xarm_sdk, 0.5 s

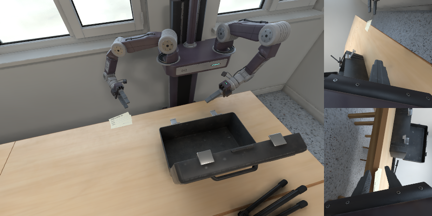R 160 -502 23, 89 34 -29, 16 37 91, 40. L 318 -17 73, 13 -90 -43, -24 39 -89, 0. Camera 885 -412 736, -65 13 -74, 24 97 -4
right.set_servo_cartesian([160.0, -502.1, 23.1, 107.8, 16.2, 115.8])
right.set_gripper_position(306)
left.set_servo_cartesian([318.5, -17.1, 72.7, -115.6, -9.7, -167.4])
left.set_gripper_position(0)

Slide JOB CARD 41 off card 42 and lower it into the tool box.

right.set_servo_cartesian([170.0, -515.3, -0.5, 89.0, 0.6, 94.9])
left.set_servo_cartesian([319.0, -17.3, 72.4, -115.5, -9.7, -167.4])
